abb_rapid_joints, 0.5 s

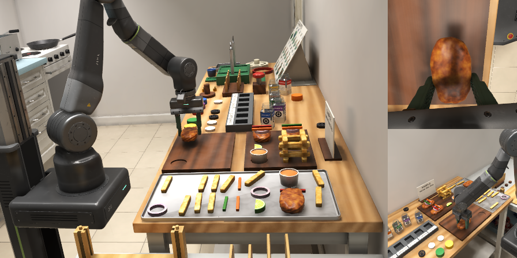R joints -50 29 105 0 46 133, 361 256 51, 0 -1 -100, -99 -13 0, 56. Torso joints 441. Base. Camera 698 -1141 580, -21 92 -34, 98 19 -9
MoveAbsJ [-50.0,29.1,105.0,-0.4,45.9,132.8], vmax, fine, tool0;
g_MoveTo 56.5;
Set_torso [441.3];
Set_base [0.0,0.0,0.0];

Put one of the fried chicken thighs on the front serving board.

MoveAbsJ [-51.6,32.4,104.3,-0.4,43.4,139.0], vmax, fine, tool0;
g_MoveTo 54.8;
Set_base [-0.2,-0.1,0.0];
